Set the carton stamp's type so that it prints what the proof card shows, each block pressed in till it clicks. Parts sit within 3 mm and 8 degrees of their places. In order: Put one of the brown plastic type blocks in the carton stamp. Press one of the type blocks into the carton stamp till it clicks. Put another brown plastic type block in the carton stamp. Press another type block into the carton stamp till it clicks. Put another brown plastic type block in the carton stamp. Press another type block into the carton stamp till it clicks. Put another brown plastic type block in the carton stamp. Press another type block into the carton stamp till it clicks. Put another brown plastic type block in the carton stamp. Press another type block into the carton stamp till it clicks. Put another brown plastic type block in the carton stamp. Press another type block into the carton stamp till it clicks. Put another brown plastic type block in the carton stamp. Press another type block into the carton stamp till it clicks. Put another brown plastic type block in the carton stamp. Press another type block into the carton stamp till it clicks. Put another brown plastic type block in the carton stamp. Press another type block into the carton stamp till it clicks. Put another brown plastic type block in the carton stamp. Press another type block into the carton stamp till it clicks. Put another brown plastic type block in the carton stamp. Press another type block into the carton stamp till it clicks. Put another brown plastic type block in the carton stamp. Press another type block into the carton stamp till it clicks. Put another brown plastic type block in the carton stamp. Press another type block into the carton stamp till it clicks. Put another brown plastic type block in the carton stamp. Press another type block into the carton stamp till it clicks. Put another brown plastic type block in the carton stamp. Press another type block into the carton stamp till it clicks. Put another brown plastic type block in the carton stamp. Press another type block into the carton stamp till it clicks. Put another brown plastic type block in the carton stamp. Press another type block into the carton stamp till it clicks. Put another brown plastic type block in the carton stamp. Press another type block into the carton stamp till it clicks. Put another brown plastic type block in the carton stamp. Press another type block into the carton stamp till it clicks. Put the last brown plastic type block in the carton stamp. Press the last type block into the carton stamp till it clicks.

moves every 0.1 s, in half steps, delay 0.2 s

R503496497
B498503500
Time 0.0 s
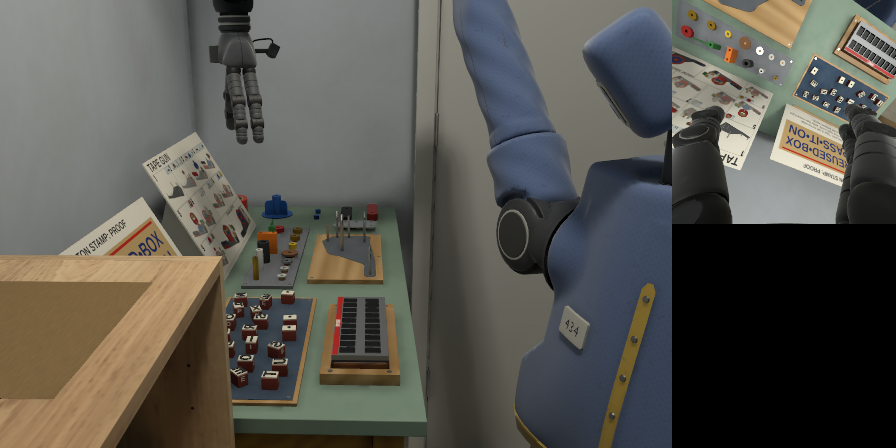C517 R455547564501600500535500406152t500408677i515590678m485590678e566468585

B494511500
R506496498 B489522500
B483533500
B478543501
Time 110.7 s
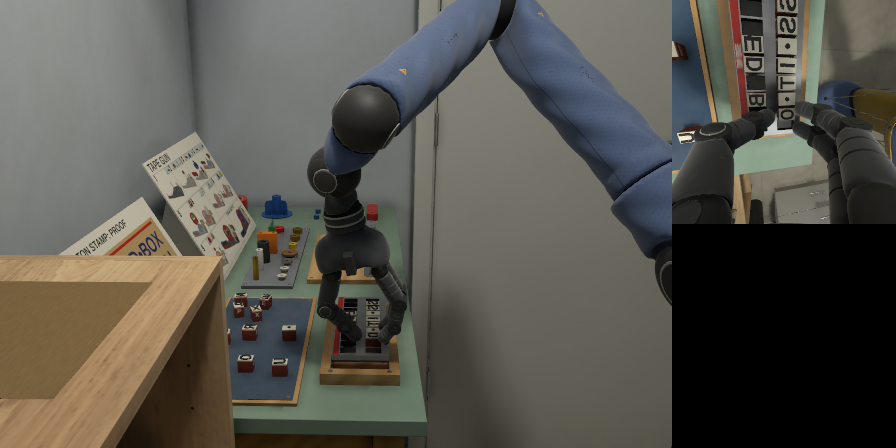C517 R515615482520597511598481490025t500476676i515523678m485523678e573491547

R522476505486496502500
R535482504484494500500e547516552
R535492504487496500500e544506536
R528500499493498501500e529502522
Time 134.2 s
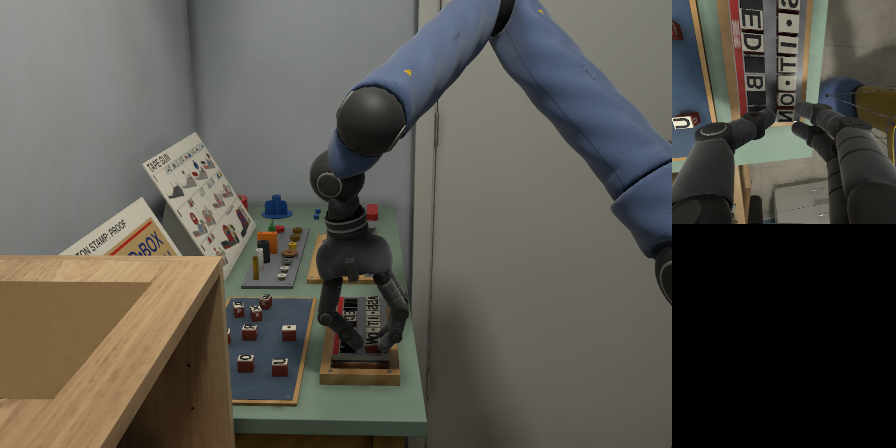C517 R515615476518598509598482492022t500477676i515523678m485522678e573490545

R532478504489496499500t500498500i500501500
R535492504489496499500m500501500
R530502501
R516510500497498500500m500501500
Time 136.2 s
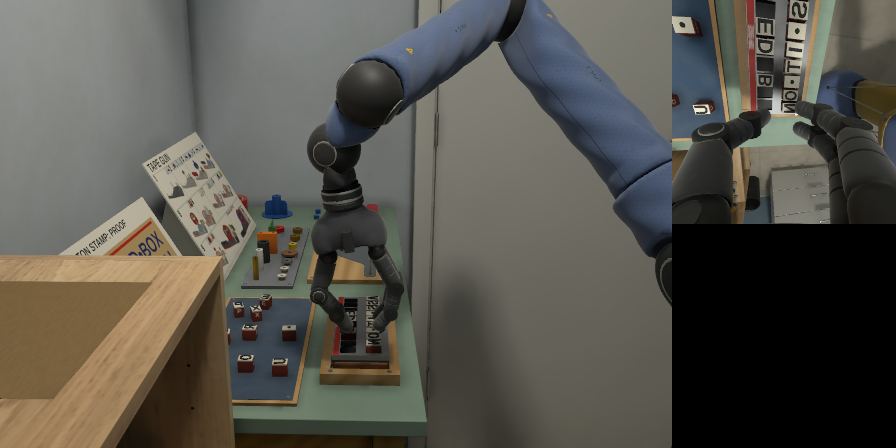C517 R508608477516599499599484498028t500473677i515524678m485524678e575491548

R405496502501500507500
R405496499501500507500
R405504499499500508500
R408510500499500508500e442532478
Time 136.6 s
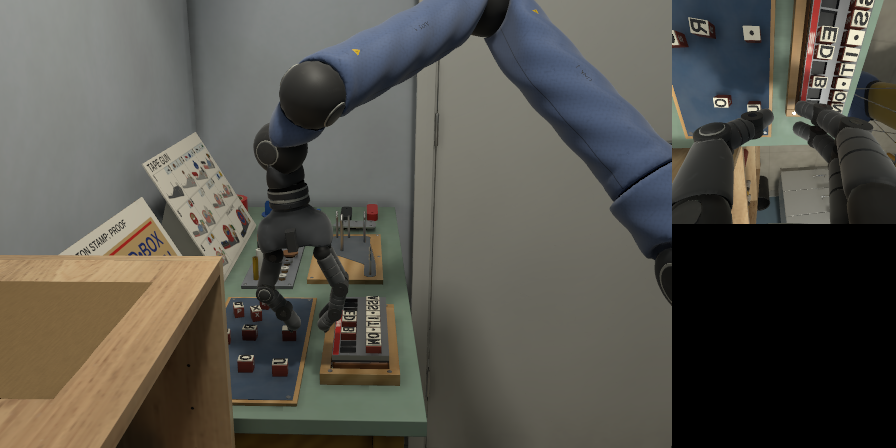C517 R487608478513599500599487497026t500475677i515524678m485524678e565490537

R428524501501500507500e443552501
R452534502501500507500e457546508
R474530501501500507500
R492516496501500507500
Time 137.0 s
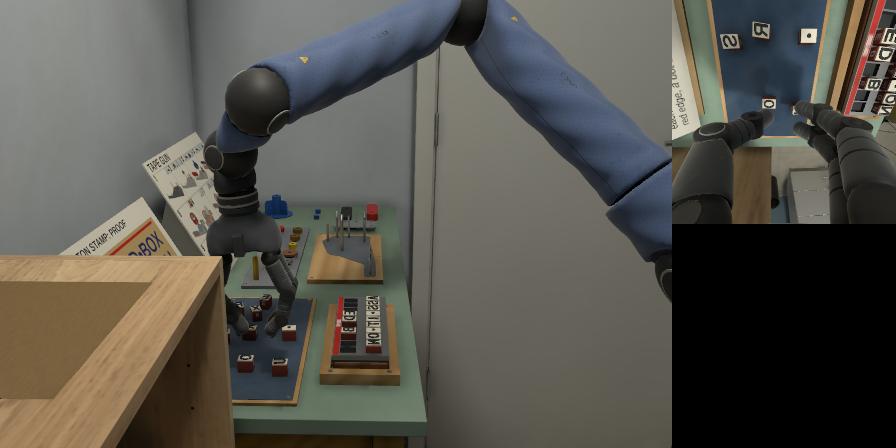C517 R469612478509600500600491497026t500475677i515524678m485524678e555497534

R500510497
R502504499
hold
R503498500
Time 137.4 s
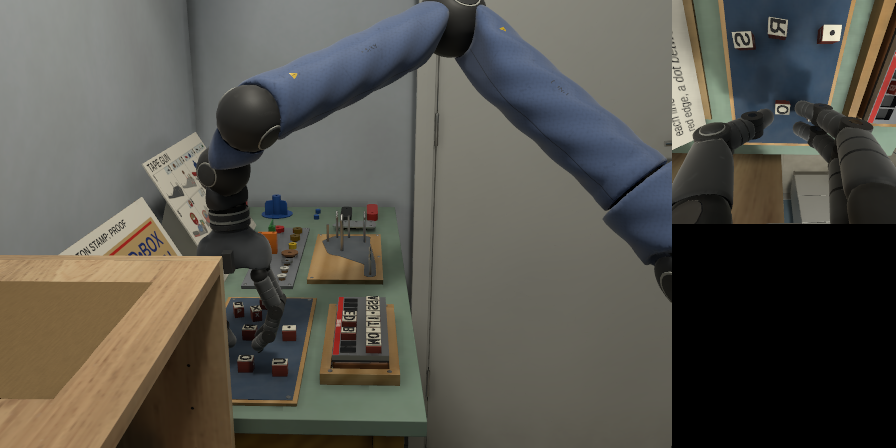C517 R466616478506600500600494497026t500475677i515524678m485524678e553498535

hold
hold
hold
R500514497
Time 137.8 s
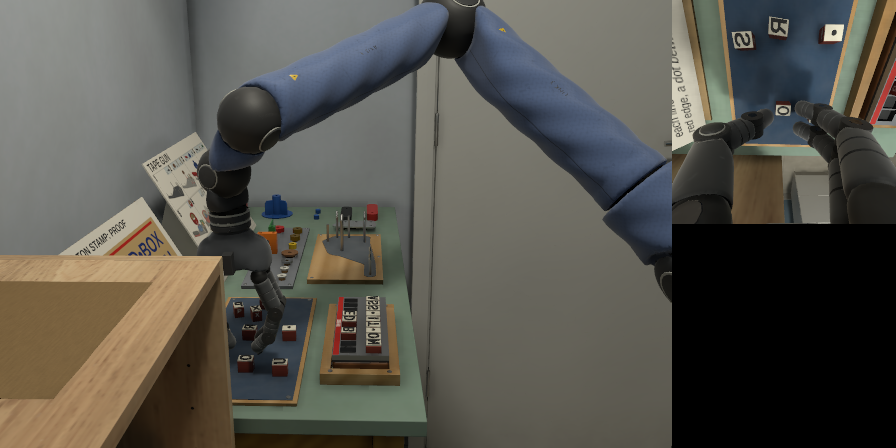C517 R466617478506600500600494497026t500475677i515524678m485524678e554498535

R499528498
R500530500500502500500
R503520500
R504510499
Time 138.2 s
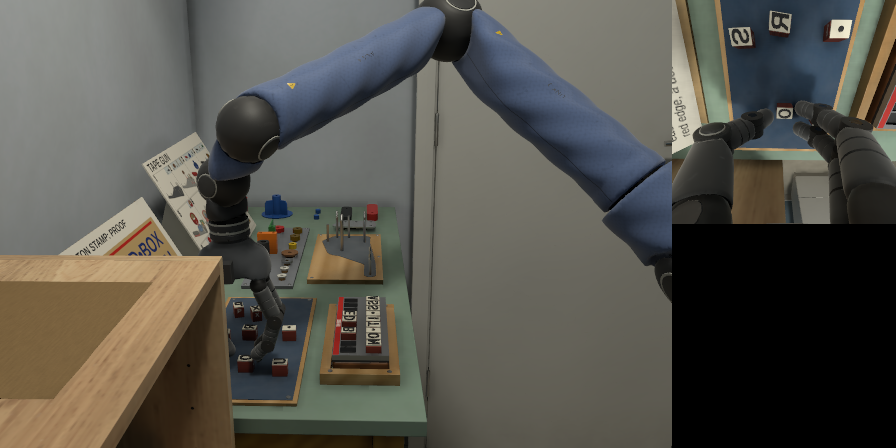C517 R466622478506600500600494497026t500475677i515524678m485524678e552501536

R502502499
R502498499
hold
Rt500505500i500496500m500496500
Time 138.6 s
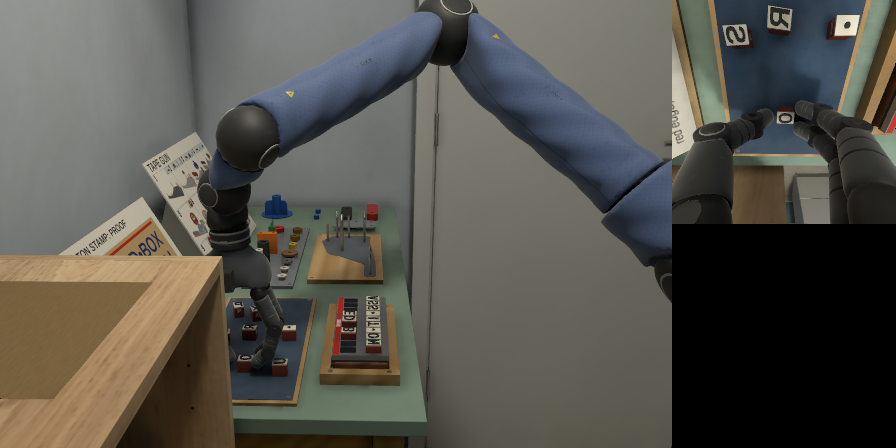C517 R466623478506600500600494496026t500475677i515524678m485524678e551501536

Rt500506500i500495500
Rt500506500i500495500m500496500
Rt500501500i500496500m500495500
Rt500503498i500498499m500498499
Rt500507497i500496498m500497498
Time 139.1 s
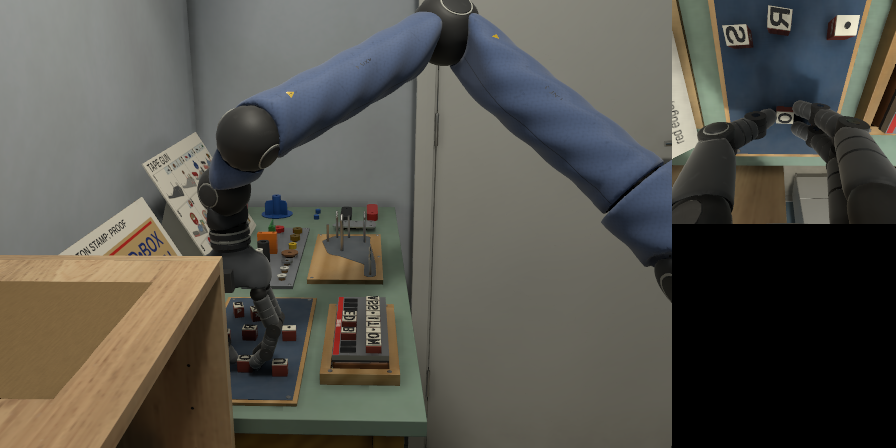C517 R466623478506600500600494496019t500479677i515520679m485520678e551501536

Rt500510496i500495497m500496498
Rt500508497i500494498
Rm500495498
hold
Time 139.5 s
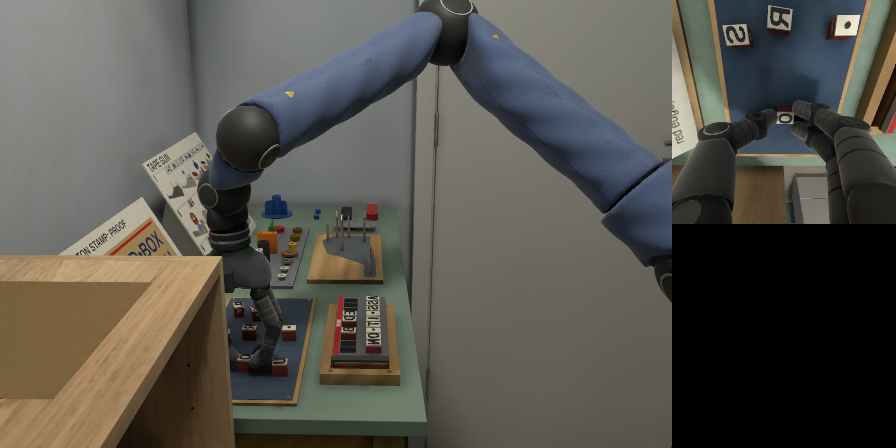C517 R466623478506600500600494497017t500480676i515520678m485520678e551501536

hold
R502484499m500495499
R504470499
R509448498
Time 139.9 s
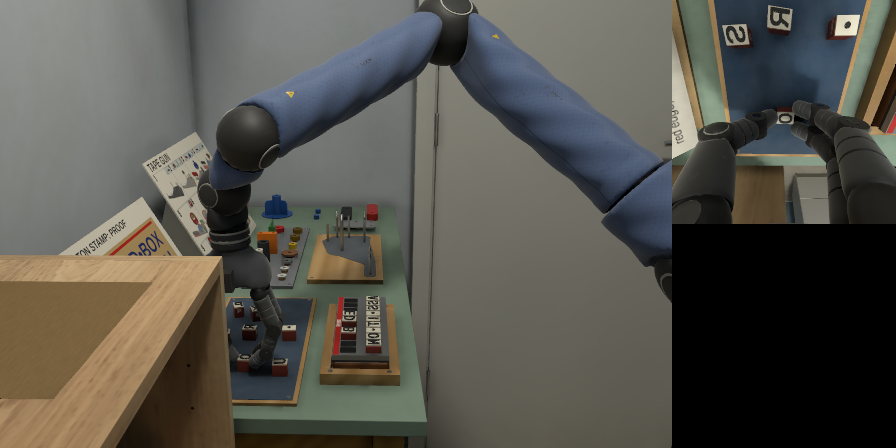C517 R466623478506600500600494496017t500480676i515520678m485520677e551501536

R517436501503500497500
R542438503505500496500
R570450506505498493500
R592468509505498493500e537488529
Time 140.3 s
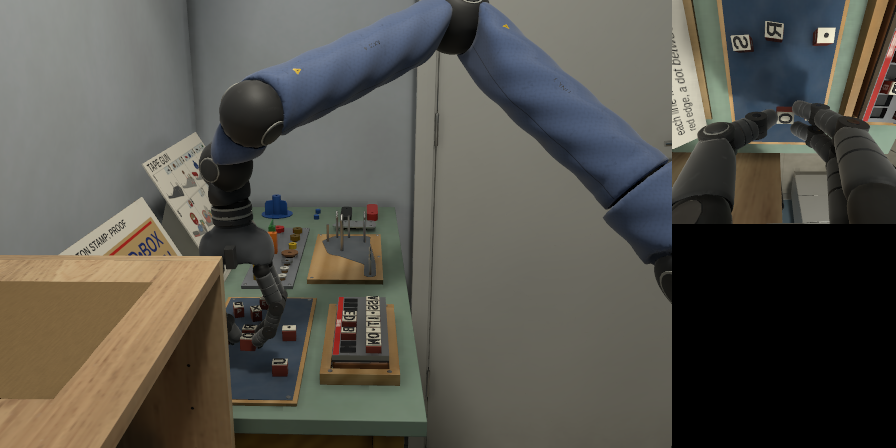C517 R470611478507600501600493496017t500480676i515520678m485520678e557495535

R597484509505500493500
R597496509506500492500
R594498509506500492500
R585500507506500492500
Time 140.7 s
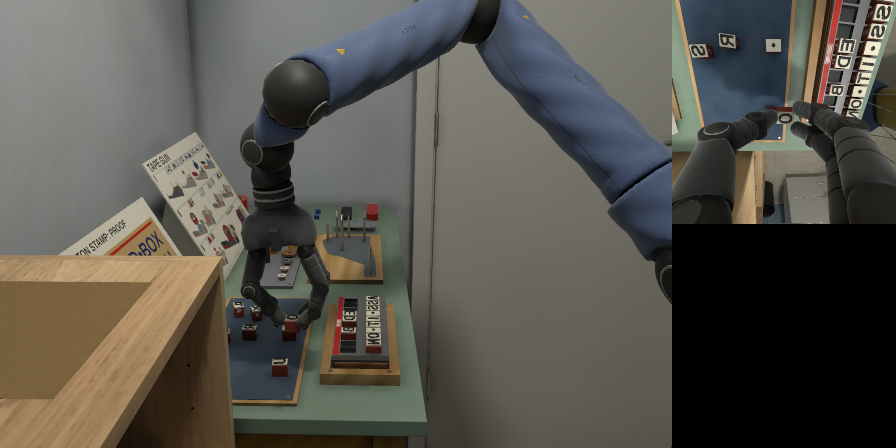C517 R490607481511599505599489497017t500480676i515520678m485520678e567492542

R569502507505500493500e522490507
R547506502504500492500e515480490
R528506499e507480481
R514506501502500496500e500492487
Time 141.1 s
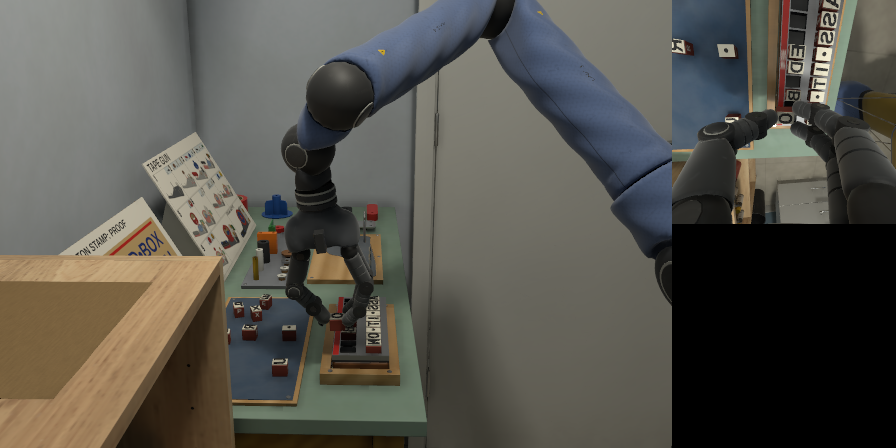C517 R504608482515599508599485497017t500480676i515520678m485520678e573489544

R506504500
R503502500502500499500
hold
hold
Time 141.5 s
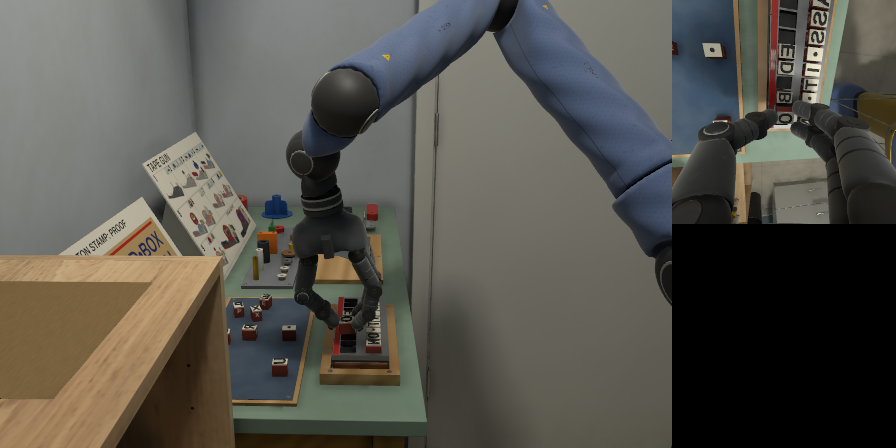C517 R505610482517598509599483497017t500480676i515520678m485520678e573488542

hold
hold
R504502499497500497500
R504508499498500494500
R503516500
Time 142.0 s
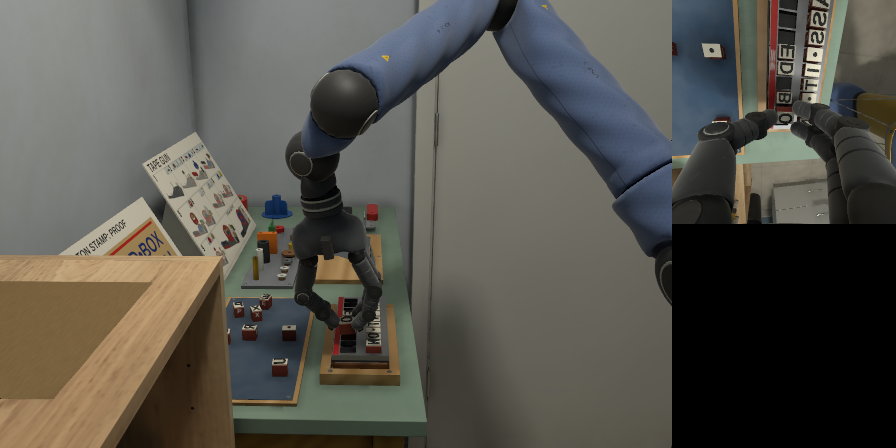C517 R506610482518598509598482497017t500480676i515520678m485520678e573488542

R503520500
R504516499
R503508497
R499502496500500500500
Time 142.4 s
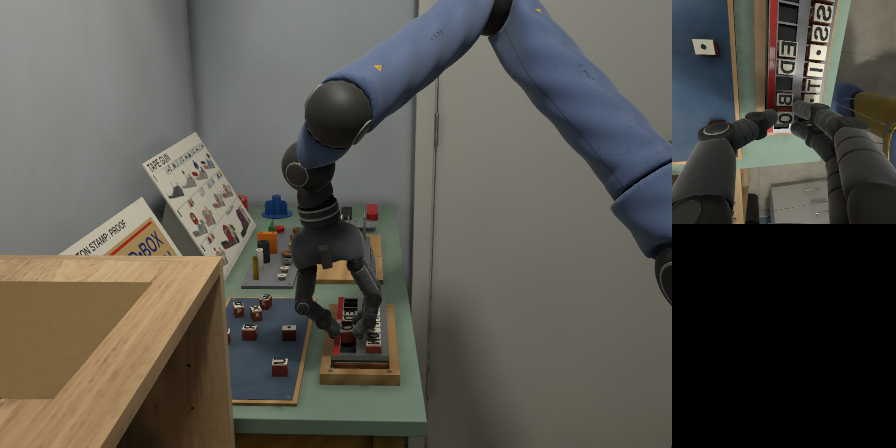C517 R506614482520598508598480497017t500480676i515520678m485520678e570490543

R498500494
R499500496
R502500499
Rt500506498i500493498m500494498
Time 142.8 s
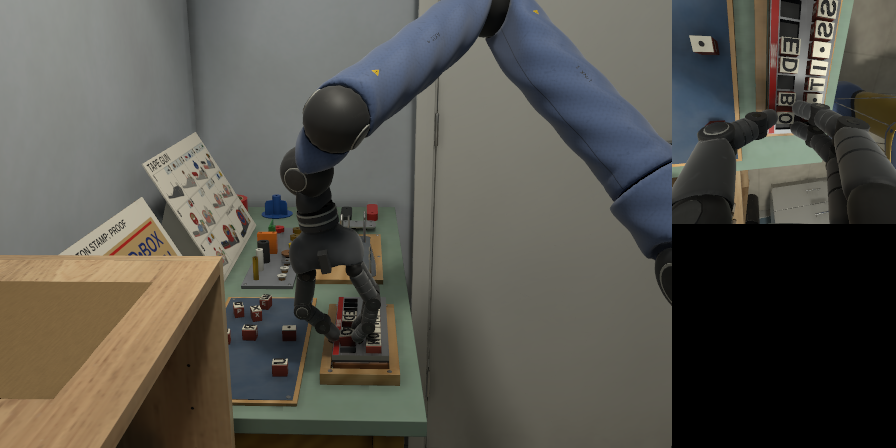C517 R505615482520598509598480497017t500480676i515520678m485520678e569490542

hold
hold
Rt500503499i500497499m500497499
Rt500501500i500499500m500500501
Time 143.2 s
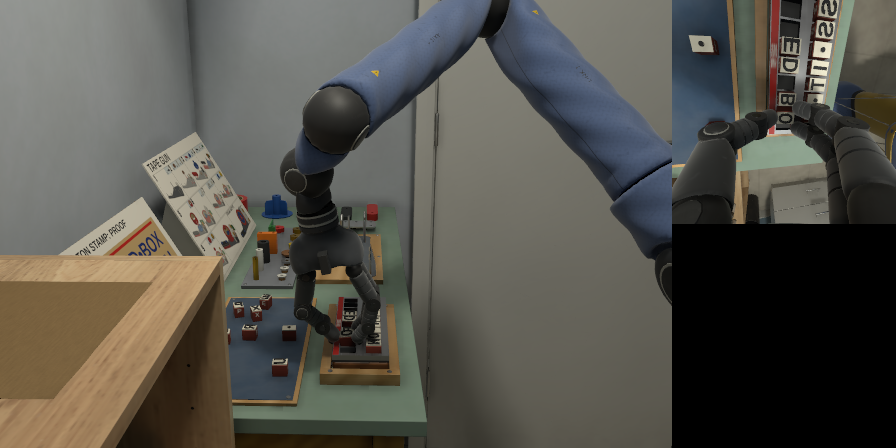C517 R505615482520598508598480497017t500480676i515520678m485520678e569490542

Rt500499500i500502500m500502500
Rt500497500i500503500m500503500
hold
hold
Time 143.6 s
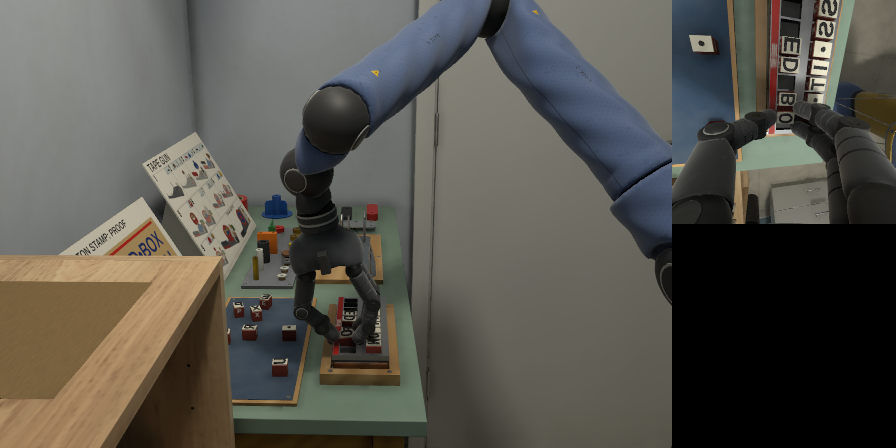C517 R505615482520598508598480497021t500479676i515522678m485522678e569490542

Rt500498500
hold
R504490499498500501500
R506478500496500501500t500499500
R514472501493502501500
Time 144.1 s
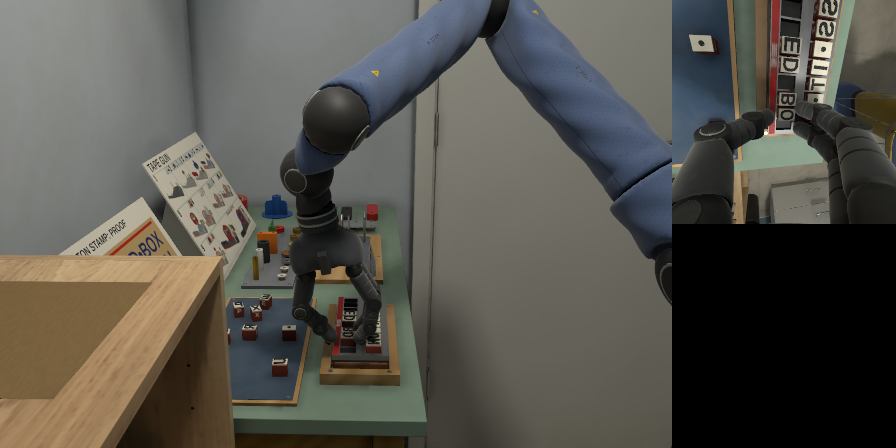C517 R505615482520598508598481497025t500476676i515523678m485524678e570490543

R528474502490502501500
R537484503490500501500
R534496503493500501500
R524506501496500501500
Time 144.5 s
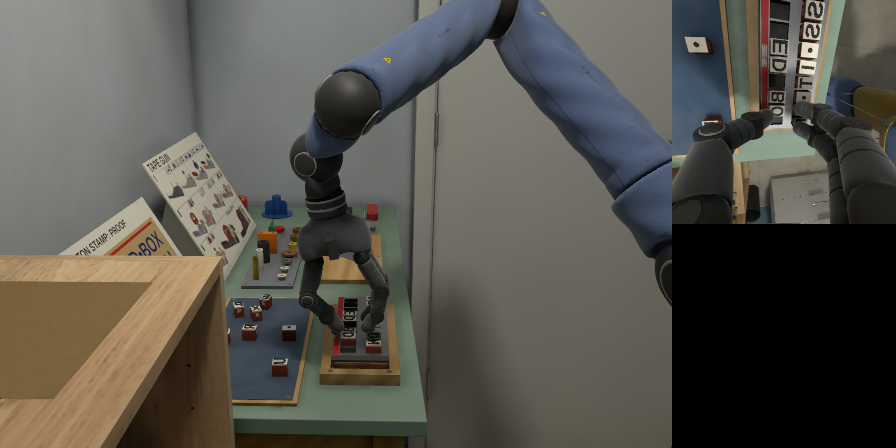C517 R510610482519598501598481497026t500475676i515523678m485524678e576492551

R509512498
R500512497
R499512498
R500512500t500497502
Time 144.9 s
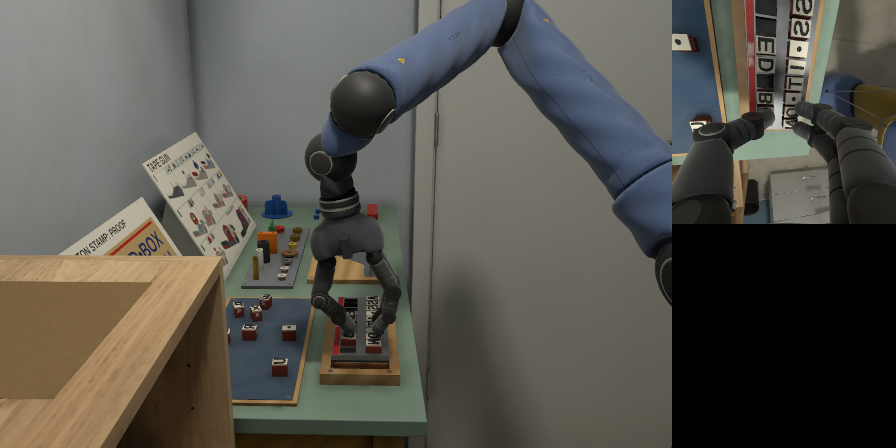C517 R512612482518598500598482498023t500478675i515523678m485524678e578495554

Rt500495503
Rt500493503
hold
Rt500491503
